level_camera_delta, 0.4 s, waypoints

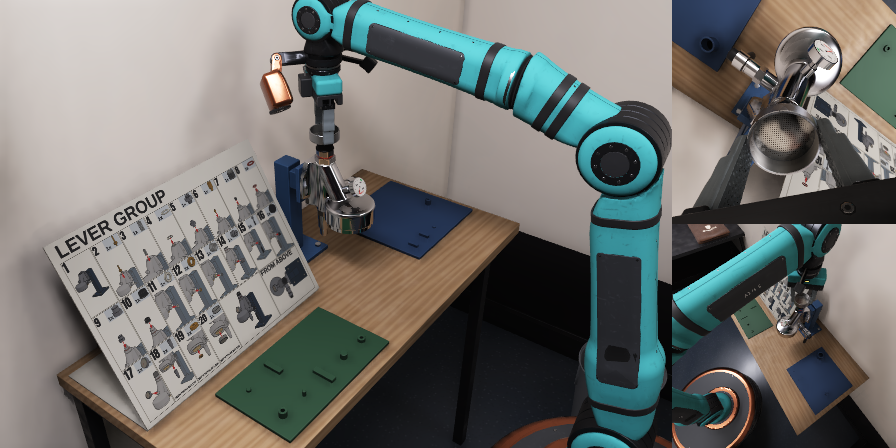R -26 579 1218, 0 100 0, 23 0 -97, 58. Base. Camera 906, 0 55 84, 100 1 0

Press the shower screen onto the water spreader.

R500501500500500500512 B500500500
